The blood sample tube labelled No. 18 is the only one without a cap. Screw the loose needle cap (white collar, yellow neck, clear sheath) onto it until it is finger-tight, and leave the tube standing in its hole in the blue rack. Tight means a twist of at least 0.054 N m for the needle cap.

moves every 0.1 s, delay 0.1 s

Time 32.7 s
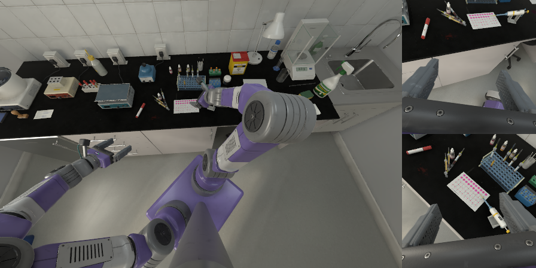C566 R495645371455567559557471577094e535555283 L404653306530561573593498463094e418565219

hold
R495504503498502500500
R488510507495504499500
R483515510494506498500
R481516511493507498500
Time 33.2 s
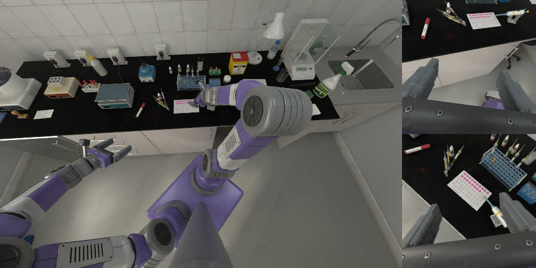C566 R492648373458570558560474576094e535555286 L404653306530561573593498463094e418565219

R480516511492507498500
R478519512491508498500e490506534
R474522514490509498500
R471525517489511498500
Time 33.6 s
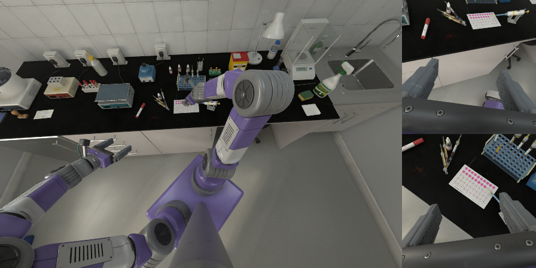C566 R483656379467578553568481571094e532557300 L404653306530561573593498463094e418565219

R466526518488511498500
R467527518488512497500
R467527517487512497500
R467526517487512497494
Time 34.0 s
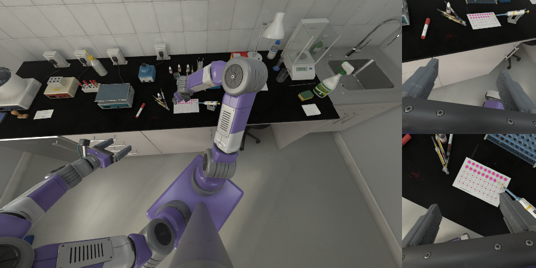C566 R468667386478588542579491560094e530568323 L404653306530561573593498463094e418565219

R467526517488511497500
R467527516488511496481
R468527516487512496500
R468526516487512497470
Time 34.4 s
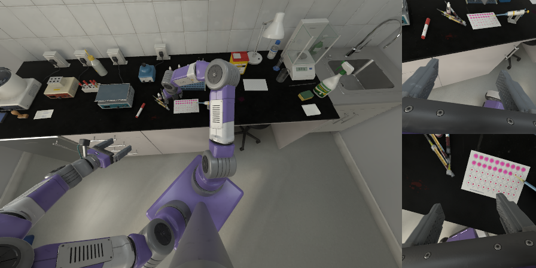C566 R454679394489596526588497547077e518585342 L404653306530561573593498463094e418565219

R468525516488511497500
R469527516488510496477
R472530515489509496500
R478533512492508497491
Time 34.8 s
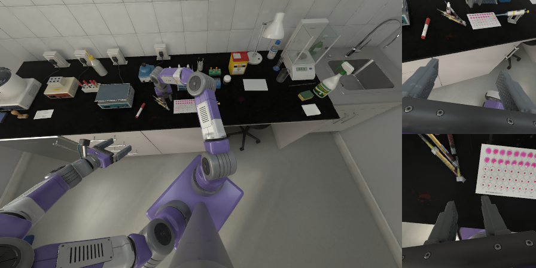C566 R442689400497599509594500533040e501606352 L404653306530561573593498463094e418565219

R486534508495506499500
R493532505498503500500
R497527503500501500500
R499519501
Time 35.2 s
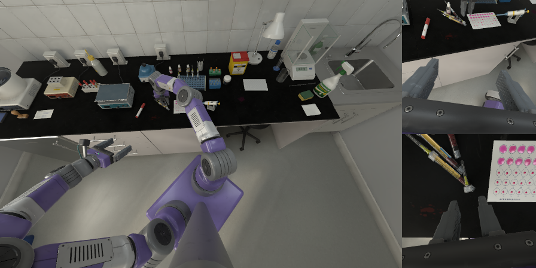C566 R435704403500600500597500525031e487626352 L404653306530561573593498463094e418565219

R500509501
hold
hold
R500500500
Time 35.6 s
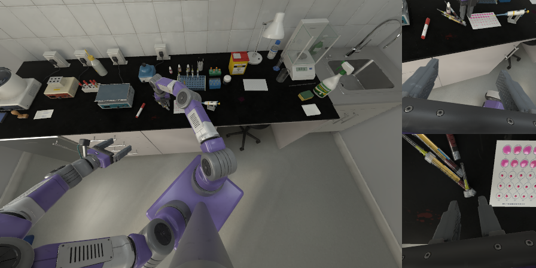C566 R435709403500600500597500525031e486630352 L404653306530561573593498463094e418565219

R500504501500500500497
R500513501499499500500
R499519501499498500500
R499519501
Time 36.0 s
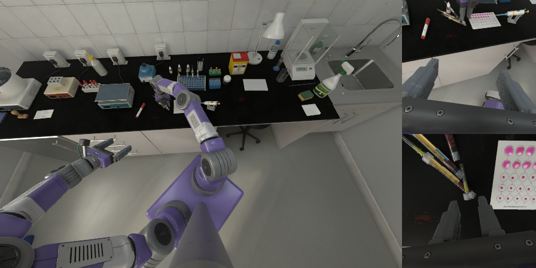C566 R435713403500600499597500526031e485632352 L404653306530561573593498463094e418565219

R499515501500499500500
R500513501
R500510500
R500505500
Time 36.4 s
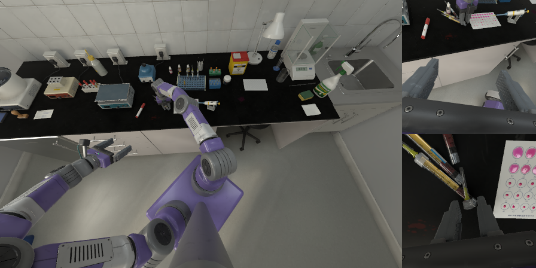C566 R434720404500600499596500527028e482639351 L404653306530561573593498463094e418565219

hold
R500500500500500500493
hold
hold
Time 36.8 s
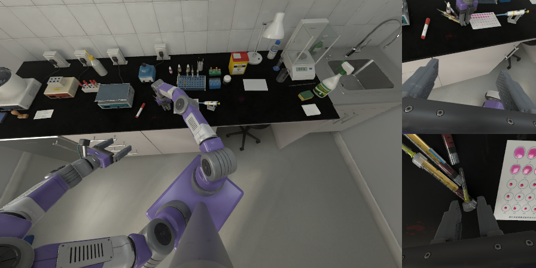C566 R434720404500600499596500527026e482640351 L404653306530561573593498463094e418565219

R500500500500500500493
hold
R500500500500500500494
hold
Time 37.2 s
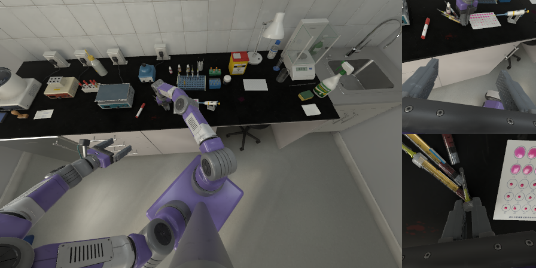C566 R434720404500600499596500527015e482640350 L404653306530561573593498463094e418565219

hold
R500499500500500500504
R500490500
R500479500
R500474500
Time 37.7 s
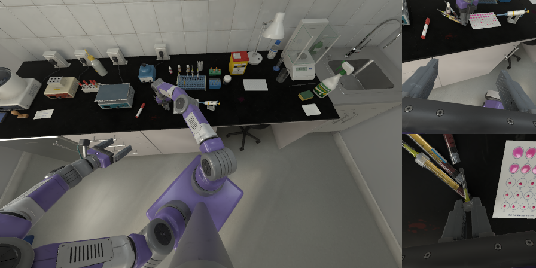C566 R434717404500600499596500527015e482638351 L404653306530561573593498463094e418565219

R500476500
R500485500
R500494500
hold
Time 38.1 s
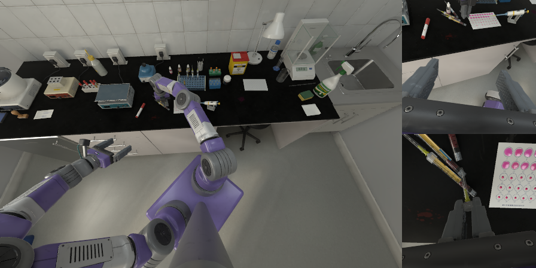C566 R434709404500600499596500527015e484631352 L404653306530561573593498463094e418565219

hold
R506497509506501501500
R512492518512501503500
R515488522515501504500
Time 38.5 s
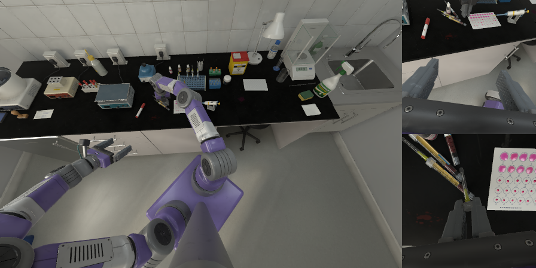C566 R436708406499600505596499526015e487629353 L404653306530561573593498463094e418565219

R515488523517501504500
R515489523517501504500
R516489523517501504500
R516489523517501504500
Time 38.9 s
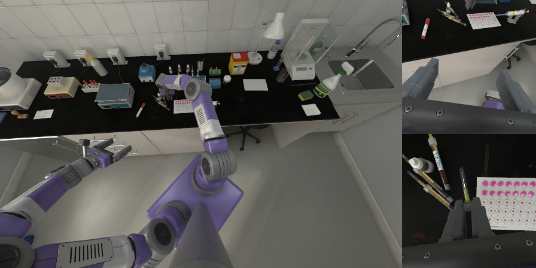C566 R442703415494596527597499525015e497617354 L404653306530561573593498463094e418565219

R516490523517501504500
R516490523517501504500
R515490523517501505500
R516491523517501504500
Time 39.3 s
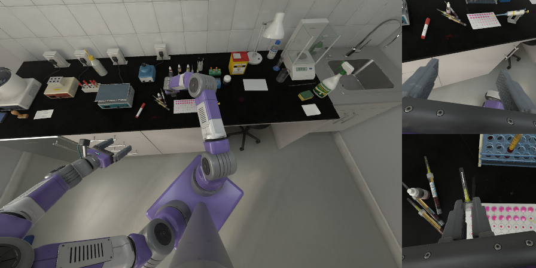C566 R449699425489586551597498523015e502608353 L404653306530561573593498463094e418565219

R516491522517501504500
R516492522517501504500
R516492522517501504500
R515492523517501505500
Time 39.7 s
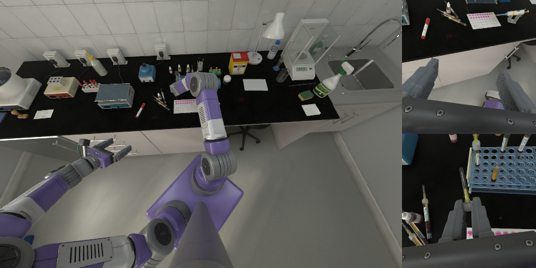C566 R457695436485567573598498522015e503605352 L404653306530561573593498463094e418565219

R515491523517501505500
R516491522518501505500
R515491521517500505500
R514492519516500504500
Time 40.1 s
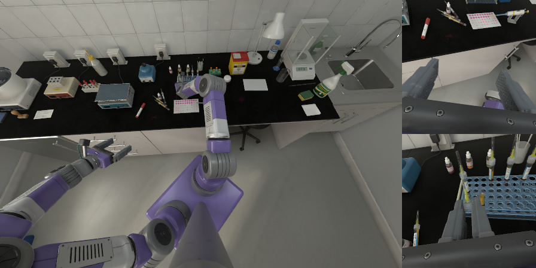C566 R464691445482545587598500520015e512612356 L404653306530561573593498463094e418565219

R512493515514500503500
R507496508508500502500
R502498503
hold
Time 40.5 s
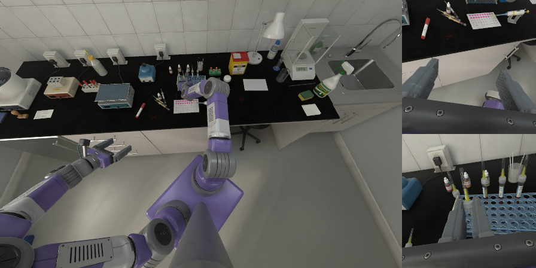C566 R468689451481531593598501520015e517619357 L404653306530561573593498463094e418565219

hold
R498506506
R497510512
R497510513
R498507511
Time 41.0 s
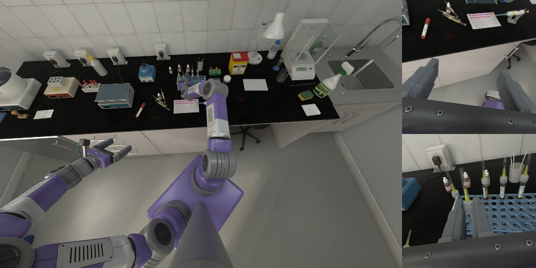C566 R468690453481530593598501520015e516622358 L404653306530561573593498463094e418565219

R498504510
R498503509
R499504505
R500503502
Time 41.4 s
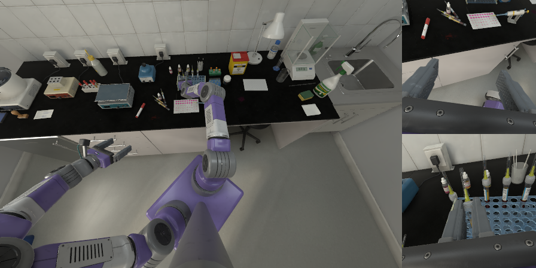C566 R467693458481530593598501520015e514627358 L404653306530561573593498463094e418565219

R500502499
R501501497
R501501497
R500501498
